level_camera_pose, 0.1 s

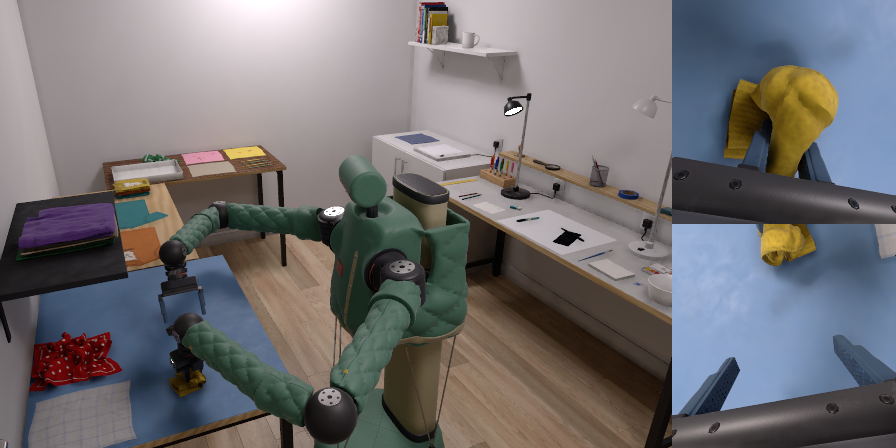R -496 969 1488, 21 87 -45, -91 1 -41, 110. L -425 1039 1278, -12 96 27, 79 -7 61, 27. Base. Camera 1065, 0 40 92, 100 0 0
R376742622521587455409501459110 L394760569488596527579493561027 B500500500

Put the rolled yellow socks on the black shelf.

L393759569495594533578483560027
